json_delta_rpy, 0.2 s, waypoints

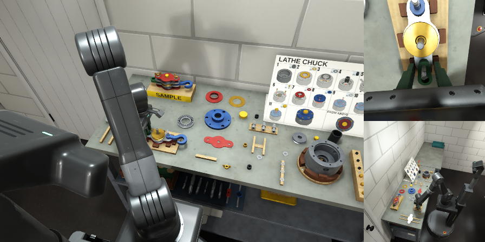R 431 190 54, 0 0 -100, -100 2 0, 38. Base. Camera -203 -214 921, 63 23 -75, 28 -96 -7

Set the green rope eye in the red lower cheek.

{"arm": {"position": {"x": 0.2, "y": 0.0, "z": 2.2}}, "base": {"forward": 0.6, "left": 0.3, "turn_left": 0.0}}
